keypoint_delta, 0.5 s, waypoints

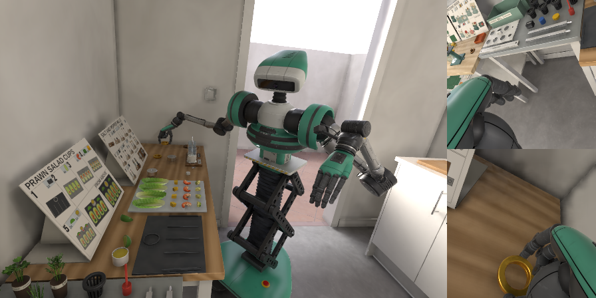R -370 551 1615, 0 99 -17, -100 0 0, 32, tips 15 14 124, 15 80 125, 7 43 69, -10 41 61, -22 40 56. L 331 333 624, 0 100 0, 68 0 73, 96, tips 15 12 123, 21 -106 124, 4 -106 125, -13 -107 122, -28 -104 102. Base. Camera 1397, 3 33 94, 100 -10 0

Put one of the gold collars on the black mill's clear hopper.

R580420461485500498515500498t500505500i500496500r500500500l500501500 L501500500 B500500499
